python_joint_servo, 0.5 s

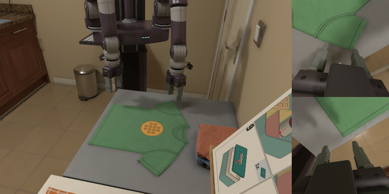R joints -12 34 30 106 0 10 -32, 381 -120 898, -1 0 -100, 71 -71 0, 58. L joints -3 46 27 88 0 20 -68, 458 167 872, -1 0 -100, -95 -31 1, 58. Torso joints 792. Base. Camera 1300 -109 1424, -83 13 -54, 15 99 1
right.servo_j([-0.213, 0.600, 0.523, 1.850, -0.007, 0.173, -0.563])
right.gripper.move(0.058)
left.servo_j([-0.056, 0.794, 0.475, 1.530, -0.006, 0.347, -1.193])
left.gripper.move(0.058)
torso.move(0.792)
base.move(0.000, 0.000, 0.000)

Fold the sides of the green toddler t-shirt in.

right.servo_j([-0.206, 0.705, 0.522, 1.759, -0.023, 0.162, -0.751])
right.gripper.move(0.053)
left.servo_j([-0.071, 0.806, 0.512, 1.550, -0.014, 0.280, -1.499])
left.gripper.move(0.053)
